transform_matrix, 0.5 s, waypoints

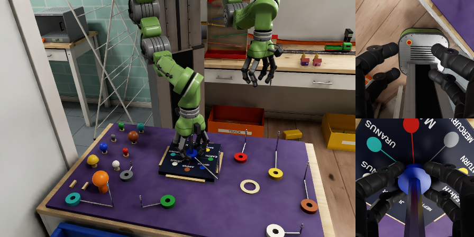R 439 -238 827, 0 0 -100, -1 100 0, 22, tips 19 -19 146, 18 19 146, -18 19 146, -18 -19 146. L 379 84 988, 0 0 -100, 0 -100 0, 38, tips 18 27 147, 18 -27 147, -18 -27 147, -18 27 147. Base. Camera 1082 -593 1408, -77 37 -52, 47 88 -6
right matrix: -1.000 -0.007 0.002 0.439 -0.007 1.000 0.002 -0.238 -0.002 0.002 -1.000 0.827; gripper: 0.022; thumb: 0.019 -0.019 0.146; index: 0.018 0.019 0.146; middle: -0.018 0.019 0.146; ring: -0.018 -0.019 0.146
left matrix: 1.000 0.000 -0.002 0.379 0.000 -1.000 0.001 0.084 -0.002 -0.001 -1.000 0.988; gripper: 0.038; thumb: 0.018 0.027 0.147; index: 0.018 -0.027 0.147; middle: -0.018 -0.027 0.147; ring: -0.018 0.027 0.147
base: 0.000 0.000 0.000

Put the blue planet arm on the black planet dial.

right matrix: -1.000 -0.007 0.003 0.438 -0.007 1.000 0.003 -0.238 -0.003 0.003 -1.000 0.827; gripper: 0.030; thumb: 0.019 -0.024 0.146; index: 0.018 0.024 0.146; middle: -0.018 0.024 0.146; ring: -0.018 -0.025 0.146
left matrix: 1.000 0.000 -0.001 0.379 0.000 -1.000 0.001 0.084 -0.001 -0.001 -1.000 0.988; gripper: 0.039; index: 0.018 -0.028 0.147; middle: -0.018 -0.028 0.147; ring: -0.018 0.028 0.147
